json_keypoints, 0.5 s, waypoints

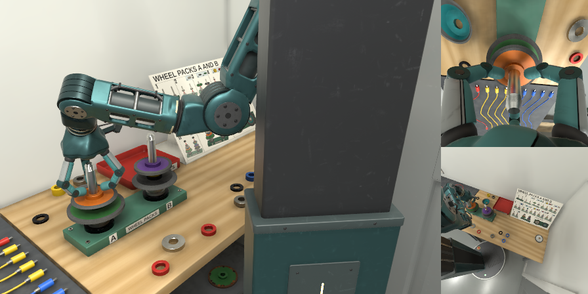R 98 429 120, 0 0 -100, -93 -38 0, 36, tips 0 -27 136, 23 13 136, -22 12 137. Base. Camera -628 198 541, 91 -6 -41, -7 -100 -1
{"arm": {"points": [97.7, 428.8, 240.1, 123.8, 439.3, 120.1, 72.1, 418.2, 120.0], "thumb": [0.0, -27.1, 135.9], "index": [23.0, 13.3, 135.8], "middle": [-21.6, 12.5, 136.6]}, "base": [0.0, 0.0, 0.000]}

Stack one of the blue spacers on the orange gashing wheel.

{"arm": {"points": [113.8, 421.5, 330.6, 151.6, 436.6, 210.8, 76.7, 407.6, 210.4], "thumb": [0.0, -37.2, 144.0], "index": [33.6, 19.8, 144.9], "middle": [-33.7, 19.1, 144.7]}, "base": [0.1, 0.0, 0.000]}
